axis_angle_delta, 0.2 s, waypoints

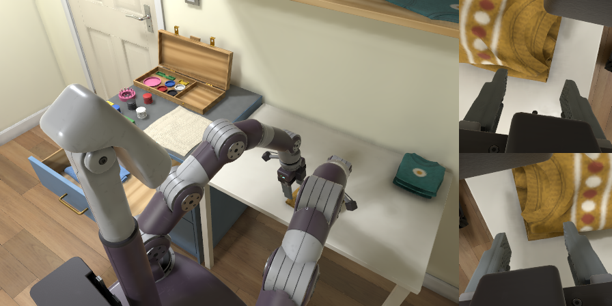R 581 -34 844, 15 15 -98, 99 1 15, 61. L 584 68 845, 16 -15 -98, -99 -1 -16, 61. Base. Camera -158 -293 1751, 55 49 -68, 67 -74 0

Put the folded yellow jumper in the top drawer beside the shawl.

right position: 0.0 0.1 -0.7; rotation: 0.22 -0.95 -0.21 0.2
left position: 0.0 0.0 -0.7; rotation: 0.03 -0.99 0.12 0.2
base: 0.0 0.0 0.0
